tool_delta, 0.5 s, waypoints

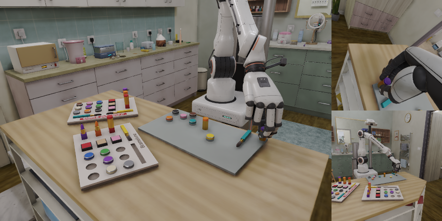R 319 372 653, 0 100 1, 2 1 -100, 10, tips 22 52 176, 35 84 178, 9 83 177, -14 58 86, -30 57 78. Base. Camera 421, -1 40 91, 100 3 0

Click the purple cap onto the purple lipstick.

R444495438500500500490t503529489i496483494m499486493r500502494l500502496
